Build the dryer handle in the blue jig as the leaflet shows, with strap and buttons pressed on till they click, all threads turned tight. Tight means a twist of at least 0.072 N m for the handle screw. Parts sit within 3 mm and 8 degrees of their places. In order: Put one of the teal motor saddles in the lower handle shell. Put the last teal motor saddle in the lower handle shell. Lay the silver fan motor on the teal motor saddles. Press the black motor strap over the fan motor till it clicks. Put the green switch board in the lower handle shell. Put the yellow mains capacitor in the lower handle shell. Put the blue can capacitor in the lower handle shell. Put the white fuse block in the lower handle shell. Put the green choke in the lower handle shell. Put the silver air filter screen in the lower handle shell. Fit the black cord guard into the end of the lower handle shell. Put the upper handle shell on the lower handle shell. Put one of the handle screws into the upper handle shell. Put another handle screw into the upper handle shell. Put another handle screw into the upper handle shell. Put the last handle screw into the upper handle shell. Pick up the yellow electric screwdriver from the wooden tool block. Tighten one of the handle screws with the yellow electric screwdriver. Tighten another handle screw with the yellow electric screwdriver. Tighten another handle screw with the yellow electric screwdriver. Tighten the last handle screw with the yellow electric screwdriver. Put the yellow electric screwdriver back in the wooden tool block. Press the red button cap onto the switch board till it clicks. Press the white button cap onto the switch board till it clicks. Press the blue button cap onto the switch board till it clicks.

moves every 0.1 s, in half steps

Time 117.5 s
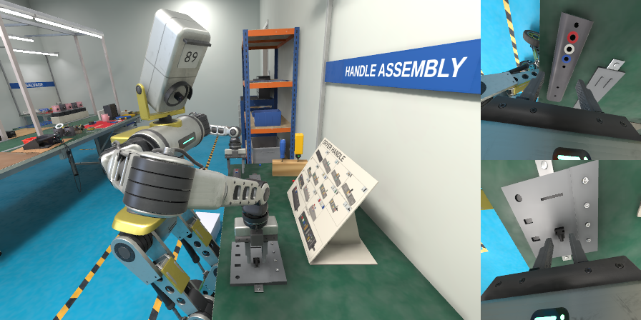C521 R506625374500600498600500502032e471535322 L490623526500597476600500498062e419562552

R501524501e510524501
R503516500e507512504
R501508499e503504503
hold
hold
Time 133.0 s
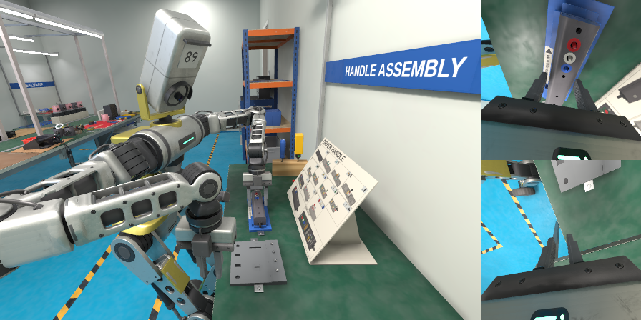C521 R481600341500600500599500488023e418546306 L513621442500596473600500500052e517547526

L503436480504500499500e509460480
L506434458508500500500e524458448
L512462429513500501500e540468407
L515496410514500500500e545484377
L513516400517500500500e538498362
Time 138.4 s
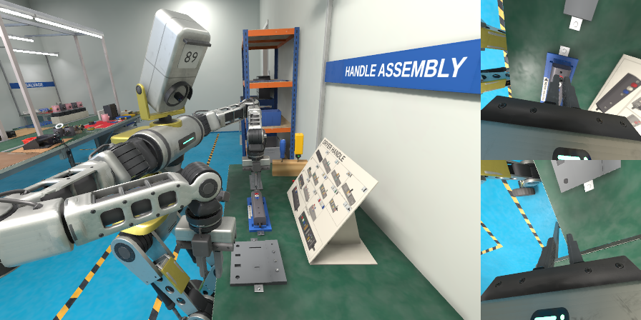C521 R481599341500600500599500488023e418546306 L512613464500600499600500500008e511539533

L499530507
L501510501
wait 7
L499500499
L499502499
L499504499
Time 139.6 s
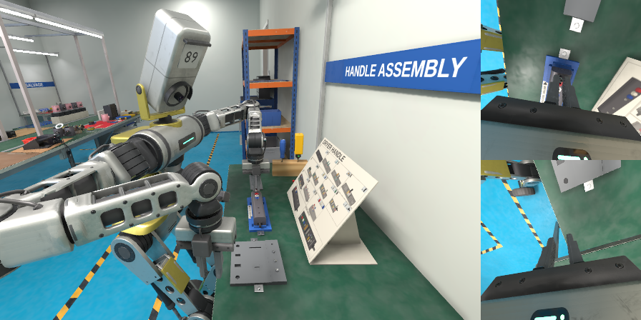C521 R481600341500600500599500488023e418546306 L512616464500600500600500500008e512541534

L500506500
L500508500
L500508500
hold
hold
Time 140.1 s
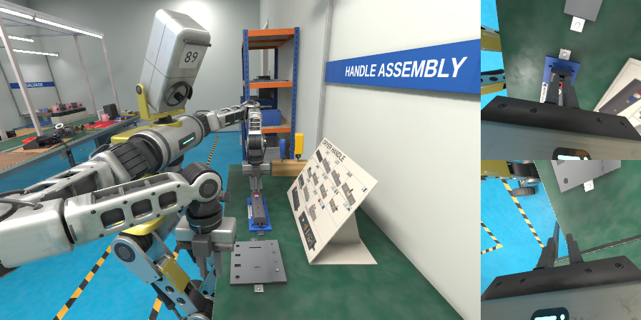C521 R481600341500600500599500488023e418546306 L512618464500600500600500500008e512542533

hold
hold
R513500516500498500497 L500500500
R528500531 L500502500
R545500551500496500500e579456503
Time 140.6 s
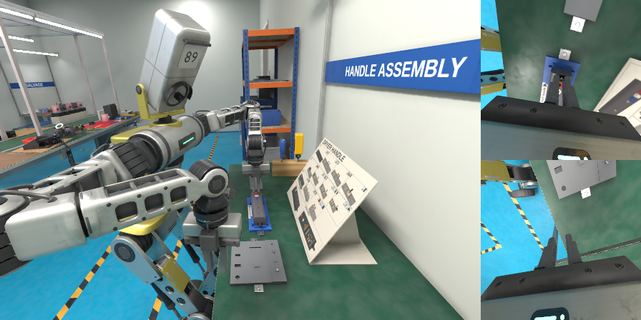C521 R485600345500600500599500489020e423544305 L512618464500600500600500500008e512542533

R558500567500494500500e600444510 L500502500500500500510
R566498575500494500500e616446523 L500502500500500500505
R570500580500494500500e617454533
R570500582501494499500e613462543
R570502582501494499500e607472552 L500496500
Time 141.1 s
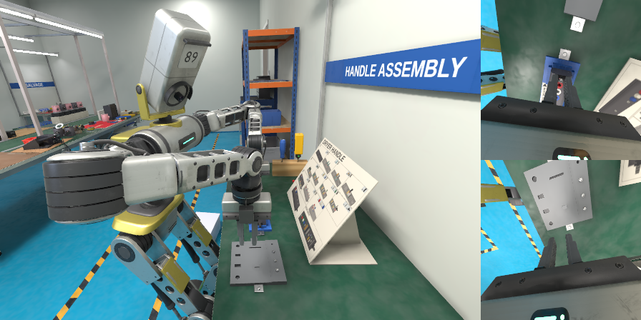C521 R503599366500600500600500495020e453530313 L512618464500600500600500500013e512542533

R569510581501494499500e600486556 L500474500
R567522577501494499500e593498560 L501448501
R558542567501494499500e580512556 L504420504500498500500
R546558553e566524550 L508404509500494500500
R532574536500498500500 L514398514500490500500
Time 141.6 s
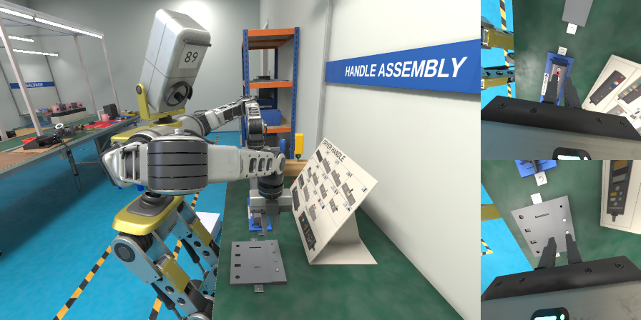C521 R518610384500600500600500500020e476531328 L514600465501600500600499503013e508536536

R520580520 L521400524501484501540
R508572509501498499500 L531408537501478501540e466476525
R503556503 L541416547500472500540e462482529
R500532500 L549430558500466500517
L558444567501462501500
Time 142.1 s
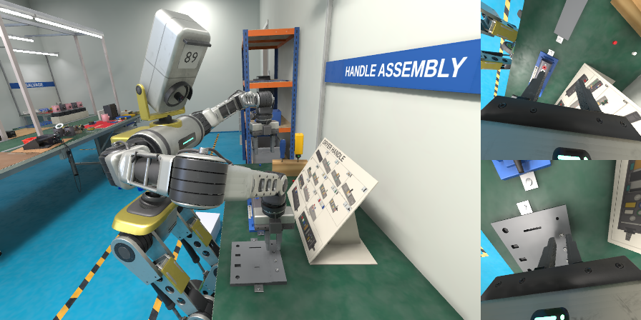C521 R520624386500600500600500501020e482539332 L524577477500600500596500528060e499531544

R501500499 L563458572501458501500
L567470577500454500500
L567482580500454500500
L569490581500454500500
L569496581501452499500e491500506
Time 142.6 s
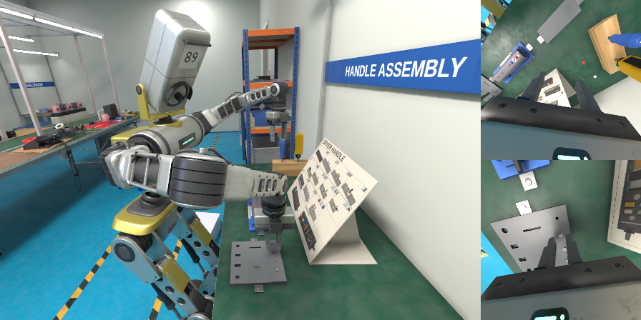C521 R520624385500600500600500501020e482539331 L542571498499600499576501565060e494534548

L570498582501452499500
L572498581501452499500
L570500580501452501500
L570498580503454500500
L570498580501454499500
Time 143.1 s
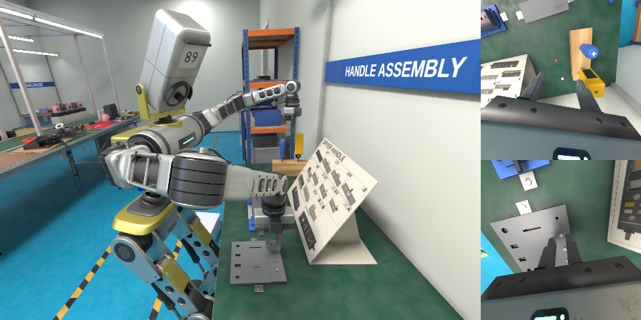C521 R520624385500600500600500501020e482539331 L561570520499600499542501591060e496534547

L570498580501454499500
L567500574501456499500
L552510555501466499500
L534518534501478499500
L517516517e506496492
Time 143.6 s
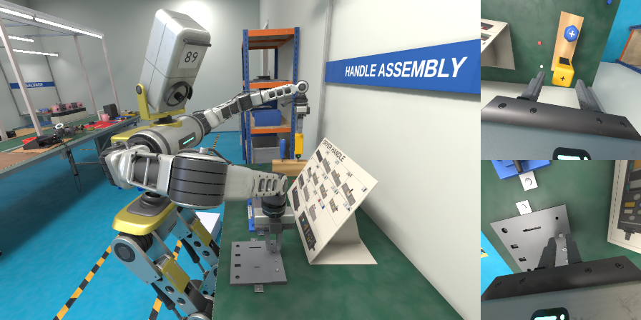C521 R520624385500600500600500501020e482539331 L574572535499600498512502599060e503533540

hold
L501500499501500499500
hold
hold
hold
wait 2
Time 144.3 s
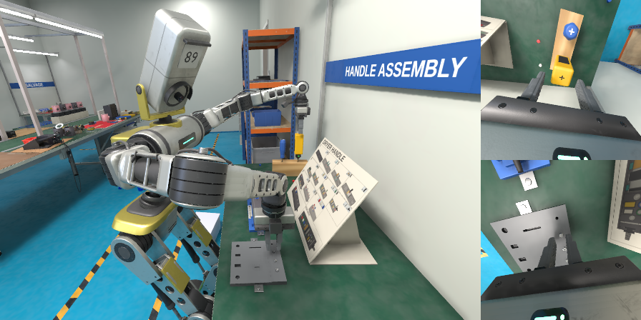C521 R520624385500600500600500501020e482539331 L574572535500600499512501599060e503532540

R501512504
R503522506
R501522504
R500514500
hold
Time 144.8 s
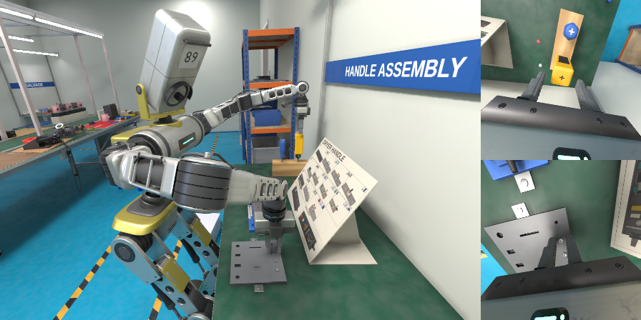C521 R520628386500600500600500501020e483542333 L574572535500600499512501599060e503532540

R500502500
R500500500500500500487
hold
hold
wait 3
R500474500
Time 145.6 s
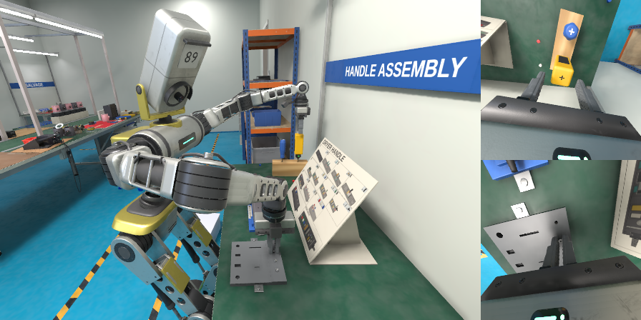C521 R520628386500600500600500501008e483542332 L574573535500600499512501599060e503532540

R500448503
R499428510
R497422525
R493440558e518462535
R488464590
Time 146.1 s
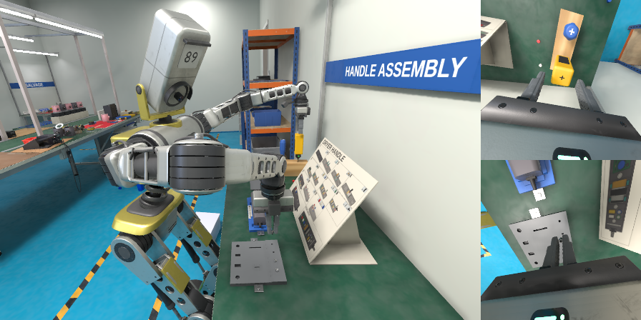C521 R520612392500600500600500501008e483533335 L574572535500600499512501599060e503532540

R485482607
R485488610
R485492610
R485492613
R485492613
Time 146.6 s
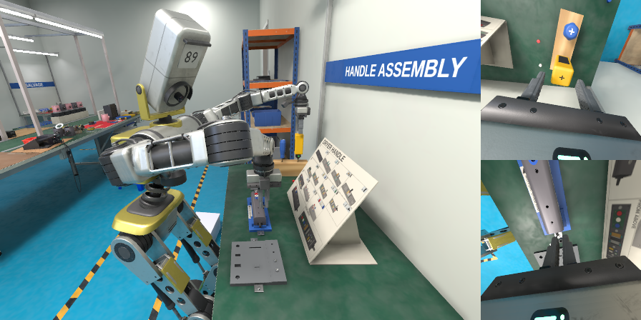C521 R516608422500600500600500501008e495531356 L574572535500600499512501599060e503532540

R485494610
R487506606e516502596
R488520596e512514592
R491536562e508524562
R496546527 L500500500
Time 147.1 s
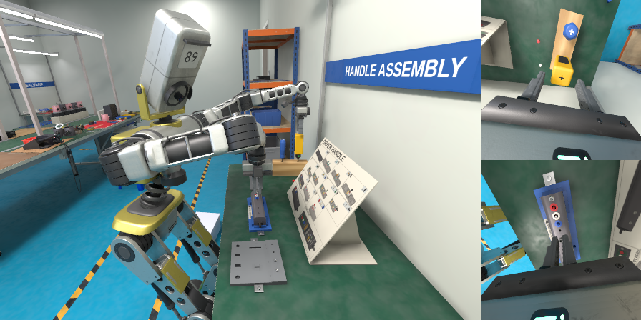C521 R512612447500600500600500501008e499534380 L574573535500600499512501599060e503532540

R501532507
R501512501
R501502499
hold
hold
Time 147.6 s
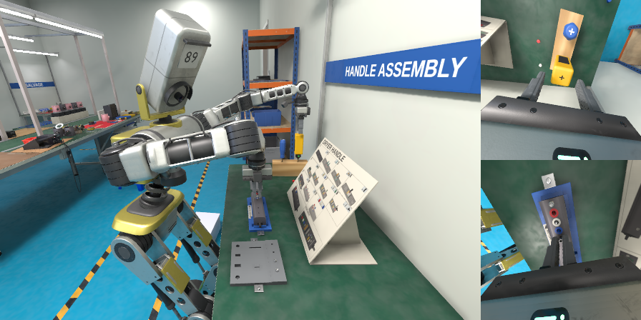C521 R512616448500600500600500501008e500537381 L574572535500600499512501599060e503532540

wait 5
R499500499
hold
R499504499
R500506500
R499508501
R499506501
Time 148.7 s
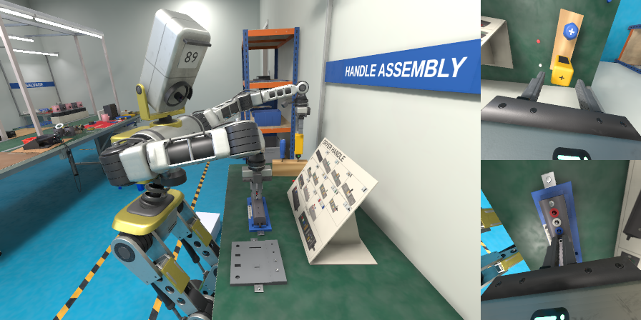C521 R512617448500600500600500501008e500537381 L574572535500600499512501599060e503532540

R500504500
hold
hold
hold
R500502500
hold
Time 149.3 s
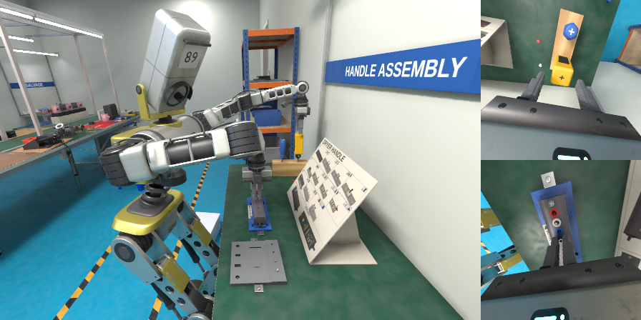C521 R512618448500600500600500501008e500537381 L574572535500600499512501599060e503532540

hold
R500500500500500500505
hold
hold
hold
R500496500
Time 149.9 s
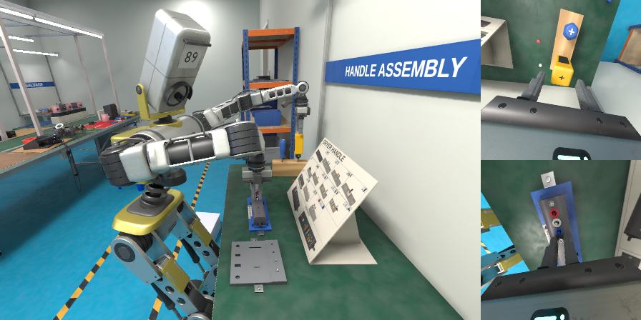C521 R512618448500600500600500501013e500537381 L574572535500600499512501599060e503532540

R500474494
R500452483
R505456451
R509474415
R512494395
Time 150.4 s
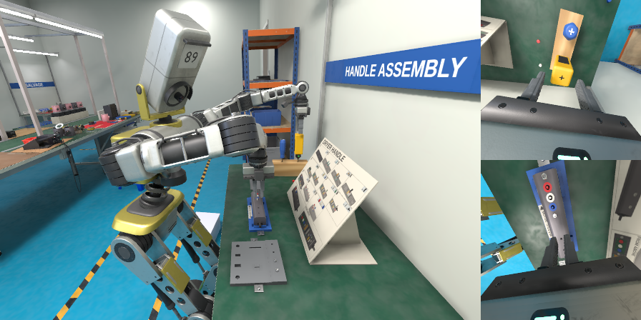C521 R514609435500600501600500501013e498532371 L574572535500600499512501599060e503532540

R511508391499500501508
R511512391
R512514390
R512512390500500500500e461498415
R511512391
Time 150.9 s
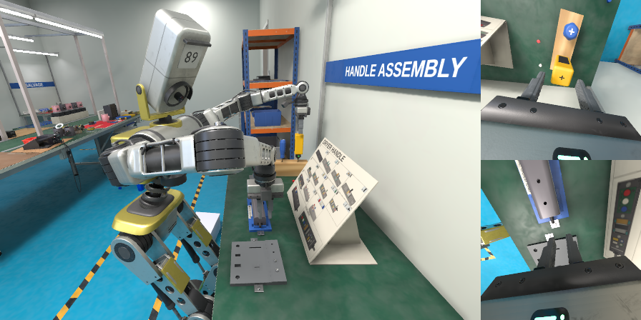C521 R516612405500600501600500501021e490532346 L574573535500600499512501599060e503532540

R511512391
R511514391
R512522395
R510534408
R506546441
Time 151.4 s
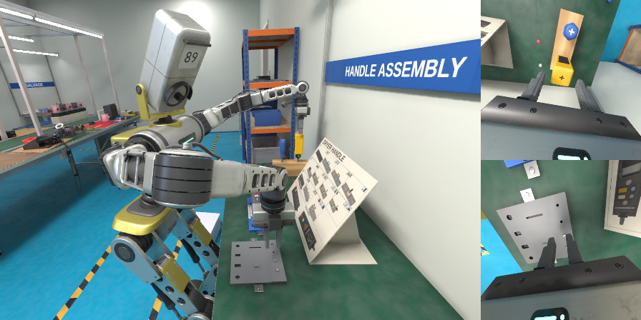C521 R519619379500600500600500501021e478536327 L574572535500600499512501599060e503532540

R502548473
R501530493e504510501
R501512499e504498504
hold
hold
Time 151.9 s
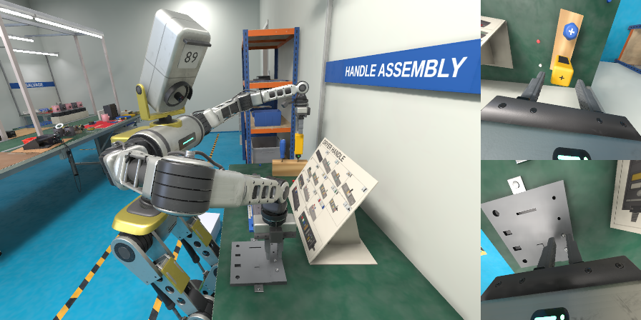C521 R519624377500600500600500501021e477539327 L574573535500600499512501599060e503532540

hold
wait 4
R504510501
R508522503
R507522501
R504514501
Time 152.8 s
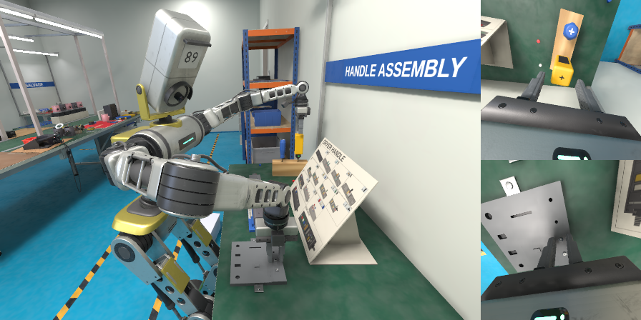C521 R520628377500600500600500501021e479540328 L574572535500600499512501599060e503532540

R501506501
hold
hold
R499500499500500500486
hold
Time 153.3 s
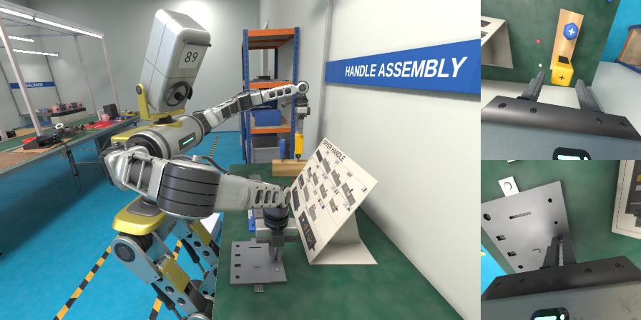C521 R520628377500600500600500501008e479541328 L574572535500600499512501599060e503532540

R500500500
hold
R500500500500500500497
R500500500500500500505
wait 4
R500478500
R499454501
R500434506
R498428516
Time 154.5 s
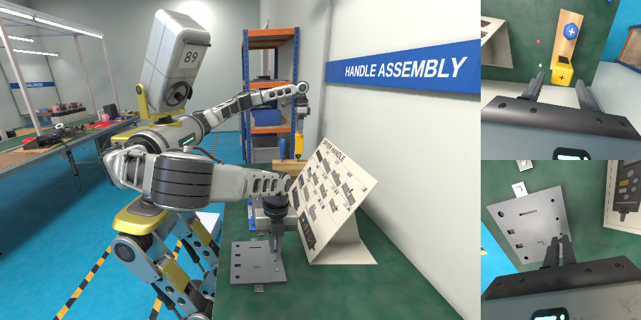C521 R520618378500600500600500501008e477537327 L574572535500600499512501599060e503532540

R493442544
R488462573e531472543
R485482593
R485494599
R485500602
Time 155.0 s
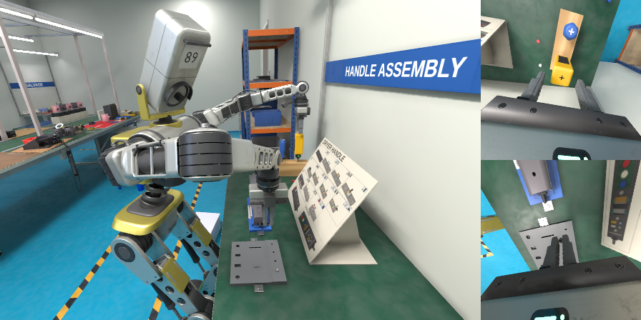C521 R517611400500600500600500501008e485531338 L574572535500600499512501599060e503532540

R487502603
R485502602
R484500600
R485500599e529498584
R487506592
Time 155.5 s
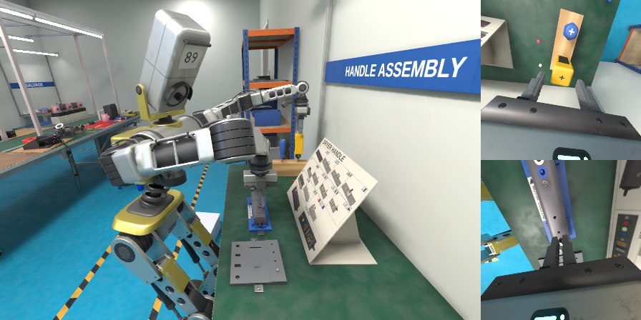C521 R513611427500600500600500501008e496531359 L574572535500600499512501599060e503532540

R491520565
R496532533
R500524511
R500508503
hold
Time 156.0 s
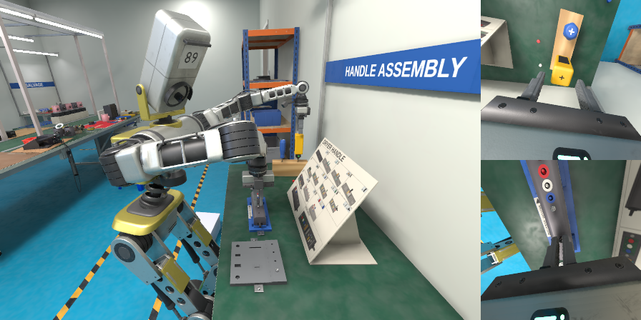C521 R512616434500600500600500501008e498534368 L574572535500600499512501599060e503532540

hold
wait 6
R500502500
R501504501
R501506501
R500508500
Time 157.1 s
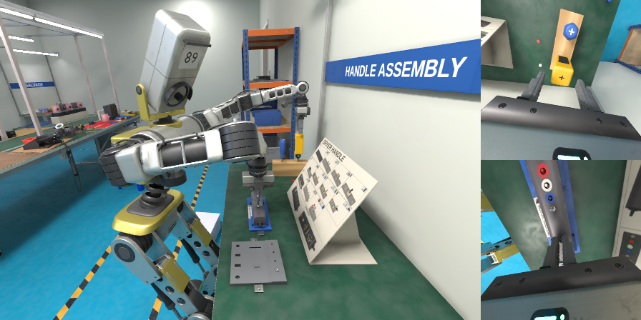C521 R513616434500600500600500501008e498535368 L574572535500600499512501599060e503532540

R500508500
hold
hold
hold
R500502500
hold
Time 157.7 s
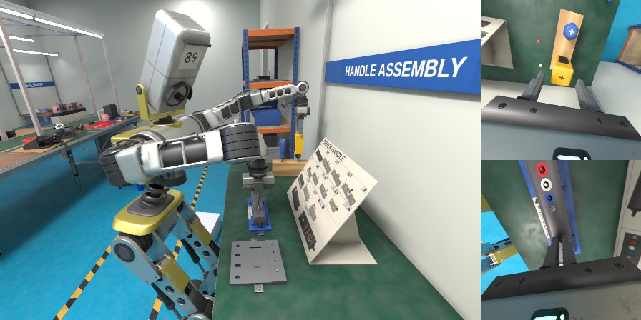C521 R513618434500600500600500501008e499536368 L574572535500600499512501599060e503532540

hold
R500500500500500500510
R500500500500500500505
hold
hold
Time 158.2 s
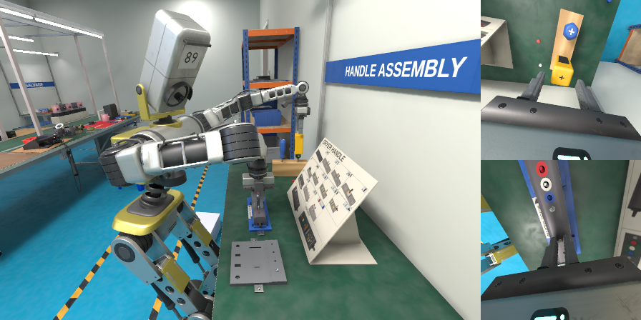C521 R513618434500600500600500501013e499536368 L574572535500600499512501599060e503532540

R499496499
R499476496
R501454487
R507456456
R509472424
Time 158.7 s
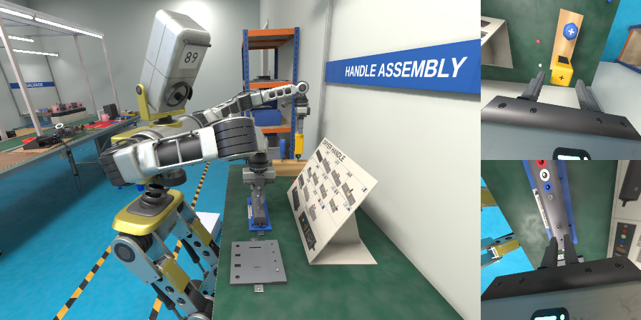C521 R513610427500600500600500501013e497532363 L574573535500600499512501599060e503532540

R512492404
R512504398500500500508
R513512397e464500421
R512514395
R513512397
